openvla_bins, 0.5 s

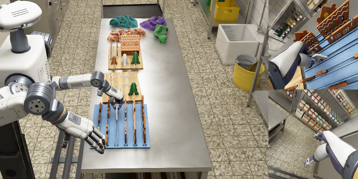R -160 174 1049, -1 81 59, 100 0 1, 96, tips 15 -12 123, 21 106 124, 4 106 125, -13 107 122, -28 104 102. L -103 108 1978, -1 81 59, -100 1 -2, 0, tips 15 -38 124, 16 -56 125, 7 -44 70, -10 -40 62, -21 -39 57. Base. Camera 2189, 1 -81 -59

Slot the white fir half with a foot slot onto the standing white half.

128 128 128 128 128 128 255 128 128 128 128 128 128 128 128 128 128 128 128 128 128 128 129 81 108 128 91 100 2 128 128 128 128 128 128 128 128 125 128 127 125 128 127 125 128 128 128
